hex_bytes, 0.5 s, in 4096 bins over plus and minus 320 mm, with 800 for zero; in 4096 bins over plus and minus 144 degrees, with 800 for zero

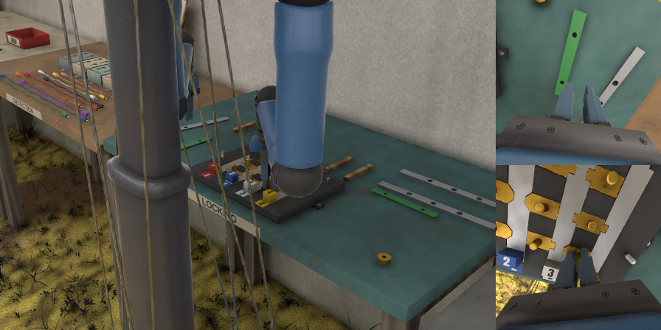R 58 726 1357, 1 100 1, 96 -1 -29, 11. L -192 680 1713, 0 100 0, -75 0 67, 21. Base. Camera 769, 0 44 90, 100 0 0

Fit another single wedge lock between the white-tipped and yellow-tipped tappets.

800800820800800800B8B800800800800800800C64800800800
